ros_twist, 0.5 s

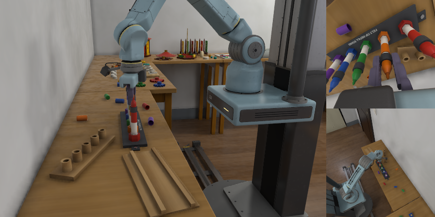R 545 237 119, 0 0 -100, 26 97 0, 20. Base. Camera 595 1098 361, -16 -94 -30, -99 17 0

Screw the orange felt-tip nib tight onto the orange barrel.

twist: {linear: {x: -0.014, y: 0.015, z: -0.003}, angular: {x: 0.01, y: 0.00, z: -2.13}}
gripper: {position: 0.000}
cmd_vel: {linear: {x: 0.000, y: 0.000}, angular: {z: 0.000}}
